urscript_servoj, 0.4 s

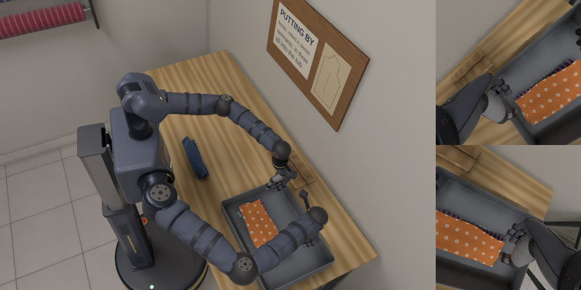R joints 79 55 -84 79 87 -82 24, 541 -341 145, -56 7 -82, 83 5 -56, 30, tips 15 24 124, 21 69 125, 4 69 125, -13 70 122, -28 71 109. L joints 81 -3 -86 61 79 -84 71, 527 -121 147, -55 -13 -82, -82 -5 56, 30, tips 15 -24 124, 21 -69 125, 4 -69 125, -13 -70 122, -28 -71 109. Torso joints 701. Base. Camera 112 -787 1414, 16 59 -79, 97 -24 1
servoj([1.3798, 0.9539, -1.4576, 1.3811, 1.5268, -1.4307, 0.4193]) # right
rq_move(175) # right
set_thumb([0.015, 0.024, 0.124]) # right
set_index([0.021, 0.069, 0.125]) # right
set_middle([0.004, 0.069, 0.125]) # right
set_ring([-0.013, 0.070, 0.122]) # right
set_little([-0.028, 0.071, 0.109]) # right
servoj([1.4103, -0.0600, -1.4970, 1.0677, 1.3735, -1.4747, 1.2421]) # left
rq_move(175) # left
set_thumb([0.015, -0.024, 0.124]) # left
set_index([0.021, -0.069, 0.125]) # left
set_middle([0.004, -0.069, 0.125]) # left
set_ring([-0.013, -0.070, 0.122]) # left
set_little([-0.028, -0.071, 0.109]) # left
set_torso([0.701])
set_base([0.000, 0.000, 0.0000])

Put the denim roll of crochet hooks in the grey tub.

servoj([1.3823, 0.9602, -1.4573, 1.4004, 1.5235, -1.4329, 0.4323]) # right
rq_move(174) # right
set_middle([0.004, 0.069, 0.126]) # right
set_little([-0.027, 0.072, 0.109]) # right
servoj([1.4112, -0.0470, -1.4961, 1.0938, 1.3721, -1.4756, 1.2547]) # left
rq_move(174) # left
set_index([0.021, -0.069, 0.126]) # left
set_middle([0.004, -0.070, 0.125]) # left
set_little([-0.027, -0.071, 0.109]) # left
set_base([-0.024, -0.001, 0.0696])
